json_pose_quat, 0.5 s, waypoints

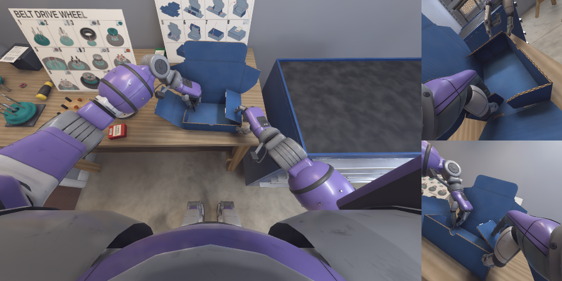R 369 -104 80, 44 37 -82, 85 12 51, 30, tips 15 17 124, 15 80 125, 6 45 65, -10 42 58. L 480 78 31, 5 6 -100, -14 99 5, 0, tips 17 -41 122, 17 -52 123, 7 -46 59, -10 -43 56. Base. Head 0 66. Camera 80 -1 537, 41 0 -91, 0 -100 0
{"right": {"position": [0.369, -0.104, 0.080], "rotation": [0.059, 0.595, 0.745, 0.297], "gripper": 0.030, "thumb": [0.015, 0.017, 0.124], "index": [0.015, 0.080, 0.125], "middle": [0.006, 0.045, 0.065], "ring": [-0.010, 0.042, 0.058]}, "left": {"position": [0.480, 0.078, 0.031], "rotation": [0.029, -0.069, 0.997, 0.028], "gripper": 0.000, "thumb": [0.017, -0.041, 0.122], "index": [0.017, -0.052, 0.123], "middle": [0.007, -0.046, 0.059], "ring": [-0.010, -0.043, 0.056]}, "base": [0.000, 0.000, 0.000], "head": [-0.001, 1.149]}

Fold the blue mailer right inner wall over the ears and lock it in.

{"right": {"position": [0.375, -0.098, 0.075], "rotation": [0.014, 0.572, 0.788, 0.227], "gripper": 0.034, "thumb": [0.015, 0.012, 0.124], "index": [0.015, 0.082, 0.125], "middle": [0.006, 0.044, 0.074], "ring": [-0.010, 0.040, 0.065]}, "left": {"position": [0.480, 0.081, 0.020], "rotation": [0.017, -0.070, 0.997, 0.029], "thumb": [0.019, -0.065, 0.111], "index": [0.021, -0.030, 0.111], "middle": [0.007, -0.045, 0.062], "ring": [-0.010, -0.043, 0.057]}}
